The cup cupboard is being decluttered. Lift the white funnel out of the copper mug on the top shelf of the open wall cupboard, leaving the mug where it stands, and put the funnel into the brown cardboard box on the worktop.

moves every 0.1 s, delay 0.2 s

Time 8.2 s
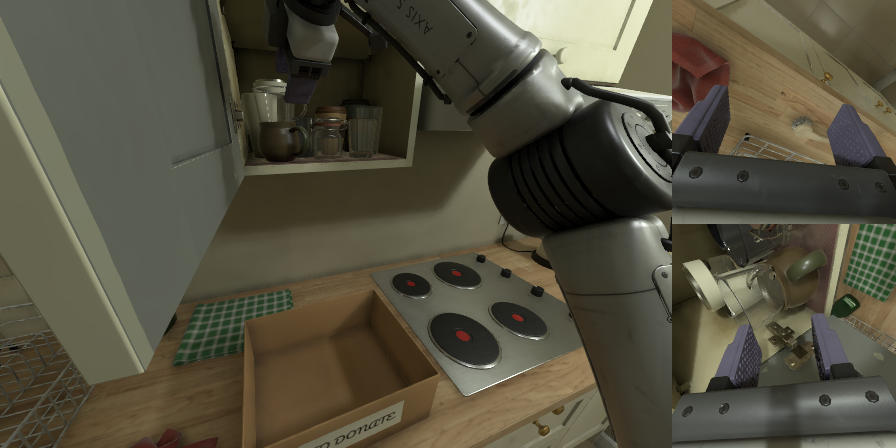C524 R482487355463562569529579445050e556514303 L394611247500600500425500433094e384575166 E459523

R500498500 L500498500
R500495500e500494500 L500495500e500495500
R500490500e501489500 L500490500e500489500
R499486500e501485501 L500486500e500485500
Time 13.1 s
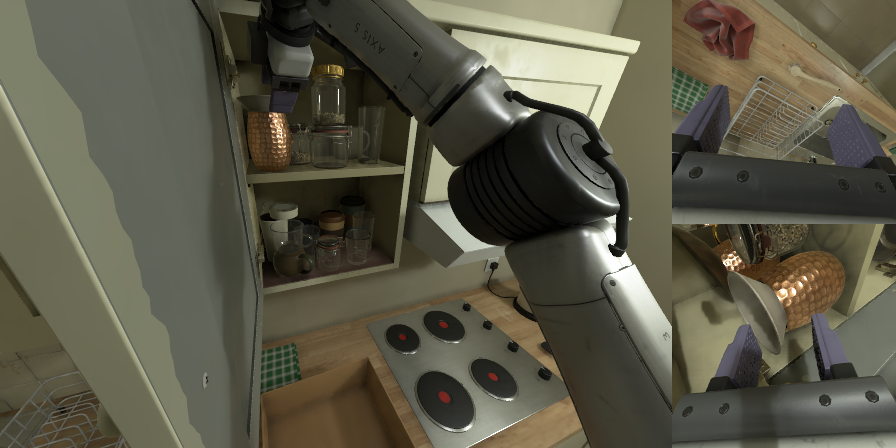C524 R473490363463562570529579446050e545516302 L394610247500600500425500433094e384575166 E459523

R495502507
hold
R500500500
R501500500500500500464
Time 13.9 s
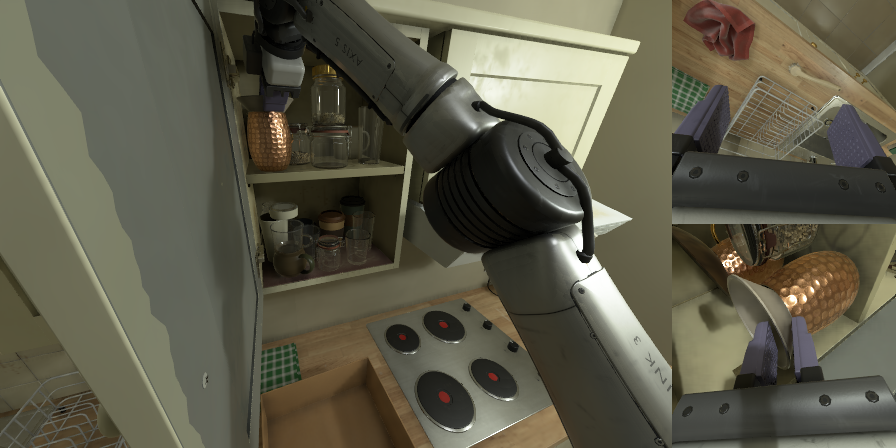C524 R470492367463561570529579446014e539518302 L394610247500600500425500433094e384575166 E459523

hold
hold
hold
R501497500503500501500
R503494499506500503500
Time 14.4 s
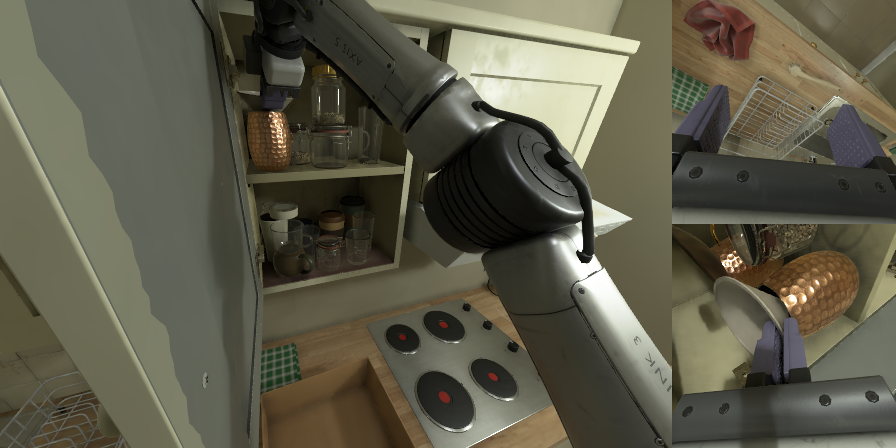C524 R470492367463562570529579446006e539518302 L394610247500600500425500433094e384575166 E459523

R504492497507500504500
R505492497507500504500
R505491497508500504500
R505488497509500505500
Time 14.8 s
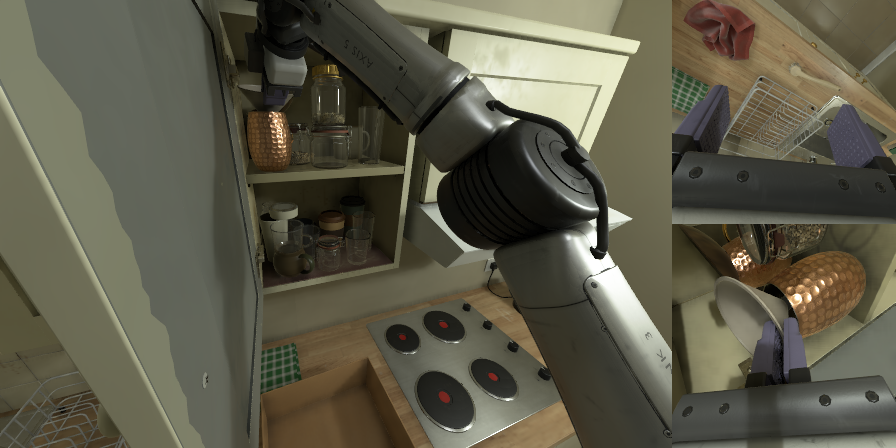C524 R471490367462555574526583451006e544517304 L394610247500600500425500433094e384575166 E459523

R504486495509499506500
R505490496508499505500
R506491497508499505500
R506491494508500504500
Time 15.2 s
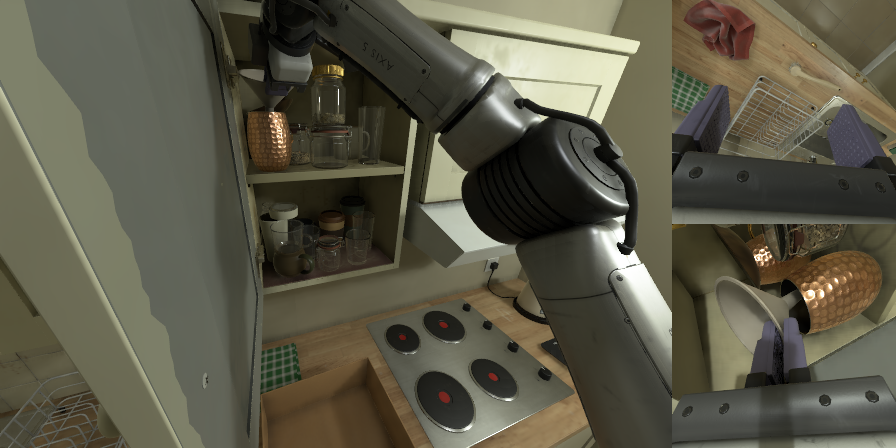C524 R473486365459544580521590461006e552517305 L394610247500600500425500433094e384575166 E459523

R512492484507500503500
R517492473506500503500
R522496465e534494494
R524501460499500500500e533494492
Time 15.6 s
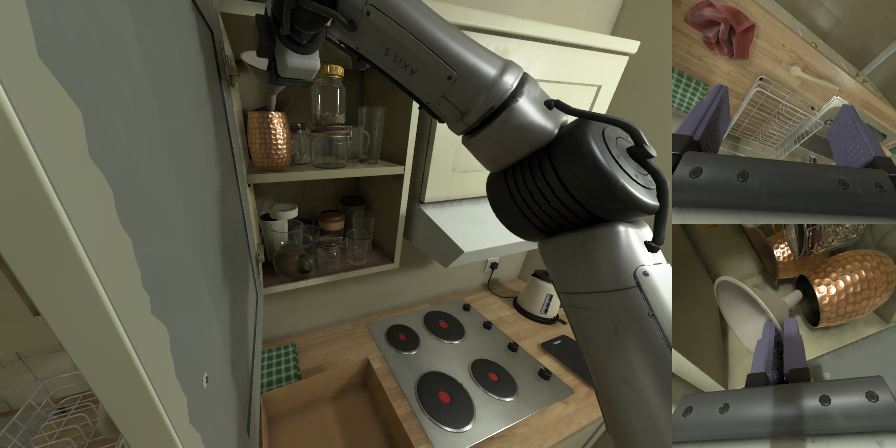C524 R477482360456531584515595473006e564516306 L394610247500600500425500433094e384575166 E459523

R527510460496500498500e532498494
R528520462493500496500
R527532467489500494500e525511506
R527539470487500493500e522514510
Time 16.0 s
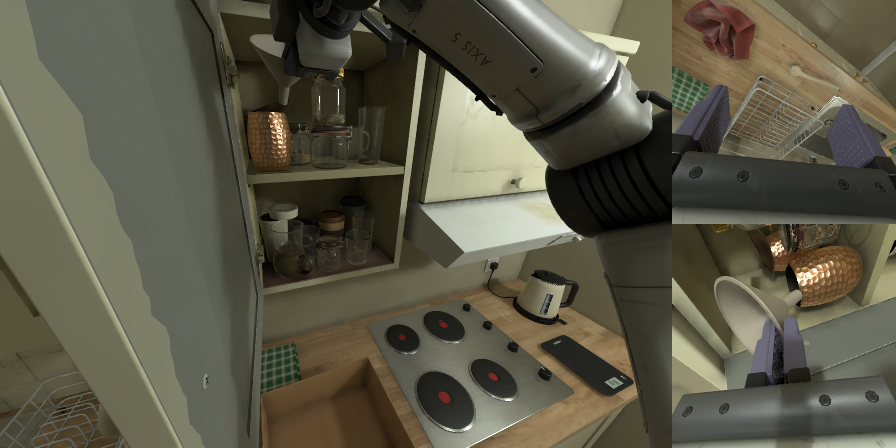C524 R488484344456532584515595472006e578515303 L394611247500600500425500433094e384575166 E459523

R526541473486500493500
R524538475487500493500
R519530481489500494500
R513521486492500496500
